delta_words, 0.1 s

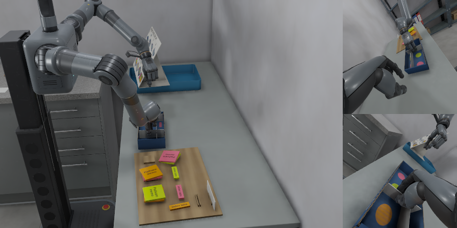R -132 871 1436, 0 100 10, -9 -10 99, 0, tips 17 39 123, 24 53 124, 6 53 124, -14 42 56. L -138 737 1737, 4 100 -7, -46 9 88, 10, tips 17 -28 124, 25 -65 125, 6 -44 75, -13 -40 67. Base. Camera 909, -1 47 88, 100 3 0

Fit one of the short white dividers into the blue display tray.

R down 3t502514494i499492497m500494497r500500500 L right 0 open 1t500500500i500500500m500500501r500499500
